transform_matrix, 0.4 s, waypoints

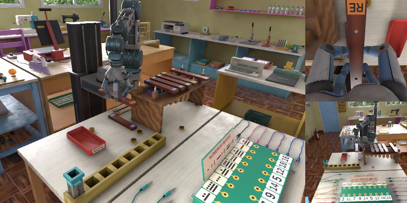R 336 -175 182, 0 0 -100, -71 -70 0, 52, tips 0 -35 156, 36 0 157, 0 36 157, -35 0 157. Base. Camera 1100 -846 642, -56 71 -44, 77 63 5
matrix: 0.699 -0.715 0.004 0.336 -0.715 -0.699 -0.004 -0.175 0.006 0.000 -1.000 0.182; gripper: 0.052; thumb: 0.000 -0.035 0.156; index: 0.036 0.000 0.157; middle: 0.000 0.036 0.157; ring: -0.035 0.000 0.157
base: 0.000 0.000 0.000

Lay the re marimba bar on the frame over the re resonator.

matrix: 0.699 -0.715 0.001 0.349 -0.715 -0.699 0.002 -0.127 -0.001 -0.002 -1.000 0.274; gripper: 0.038; thumb: 0.000 -0.009 0.144; index: -0.007 0.000 0.133; middle: 0.000 -0.005 0.134; ring: 0.005 0.000 0.134
